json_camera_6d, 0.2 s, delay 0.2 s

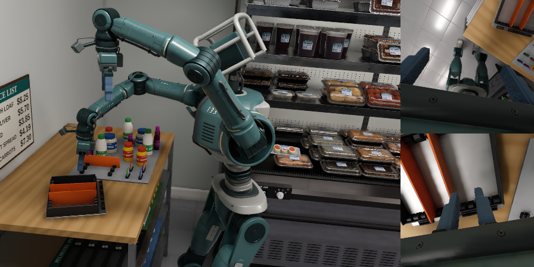R -482 131 1650, -21 93 31, -24 -35 90, 24. L -278 -125 1224, -7 93 35, -28 -36 89, 110. Base. Camera 850, 7 -93 -35
{"right": {"position": [-0.482, 0.131, 1.650], "rotation": [-0.948, -0.120, -0.295, -0.237, -0.354, 0.905], "gripper": 0.024}, "left": {"position": [-0.278, -0.125, 1.224], "rotation": [-0.957, 0.032, -0.289, -0.281, -0.356, 0.891], "gripper": 0.110}, "base": [0.000, 0.000, 0.000]}

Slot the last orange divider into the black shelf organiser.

{"right": {"position": [-0.445, 0.078, 1.736], "rotation": [-0.971, -0.173, -0.166, -0.096, -0.354, 0.930], "gripper": 0.024}, "left": {"position": [-0.278, -0.125, 1.225], "rotation": [-0.957, 0.031, -0.289, -0.281, -0.355, 0.892], "gripper": 0.110}, "base": [0.000, 0.000, 0.000]}
